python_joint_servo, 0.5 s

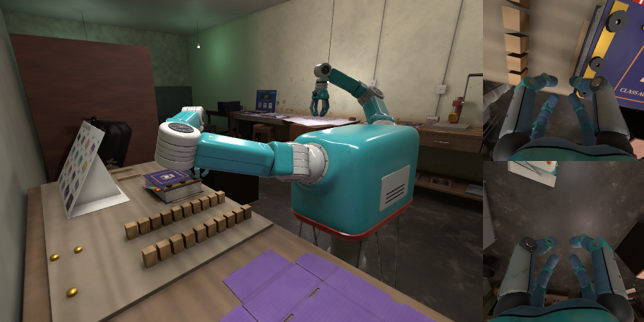R joints 110 76 -61 101 121 -115 86, 389 -292 274, 0 -1 -100, 89 -46 0, 28, tips 0 -21 123, 21 0 123, 0 21 124, -21 0 123. L joints 73 97 -54 115 -73 95 101, 386 417 104, -1 0 -100, 44 90 0, 27, tips 0 20 123, 20 0 123, 0 -20 123, -20 0 123. Torso joints 328. Base. Camera -369 755 410, 78 -56 -30, -59 -81 -1
right.servo_j([1.919, 1.332, -1.062, 1.764, 2.116, -2.013, 1.501])
right.gripper.move(0.028)
right.move_thumb(0.000, -0.021, 0.123)
right.move_index(0.021, 0.000, 0.123)
right.move_middle(0.000, 0.021, 0.124)
right.move_ring(-0.021, 0.000, 0.123)
left.servo_j([1.280, 1.696, -0.944, 1.999, -1.271, 1.665, 1.768])
left.gripper.move(0.027)
left.move_thumb(0.000, 0.020, 0.123)
left.move_index(0.020, 0.000, 0.123)
left.move_middle(0.000, -0.020, 0.123)
left.move_ring(-0.020, 0.000, 0.123)
torso.move(0.328)
base.move(0.000, 0.000, 0.000)

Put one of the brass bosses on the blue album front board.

right.move_thumb(0.000, -0.020, 0.123)
right.move_middle(0.000, 0.020, 0.124)
left.servo_j([1.213, 1.708, -0.931, 2.203, -1.282, 1.563, 1.561])
left.gripper.move(0.028)
left.move_thumb(0.000, 0.021, 0.123)
left.move_index(0.021, 0.000, 0.123)
left.move_middle(0.000, -0.021, 0.123)
left.move_ring(-0.020, 0.000, 0.124)
